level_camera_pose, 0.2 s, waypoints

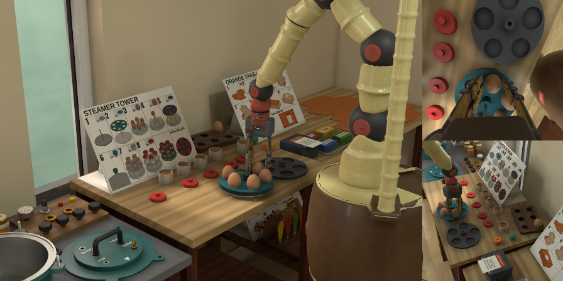R 167 869 2005, 0 100 0, 92 0 -40, 50. Base. Camera 928, 0 36 93, 100 0 0
R542717751500600500592500460050 B500500500

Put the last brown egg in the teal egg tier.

R541711752500600500591500459055
